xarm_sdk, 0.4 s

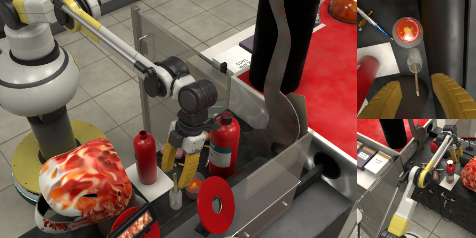R 71 -784 138, -30 0 -96, -1 -100 1, 50. Camera -337 -1328 1050, 43 55 -71, 78 -63 -2
arm.set_servo_cartesian([70.5, -784.2, 137.9, 179.7, 17.2, -0.5])
arm.set_gripper_position(386)

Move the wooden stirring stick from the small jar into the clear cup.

arm.set_servo_cartesian([70.5, -784.2, 128.9, 179.7, 17.1, -0.5])
arm.set_gripper_position(383)
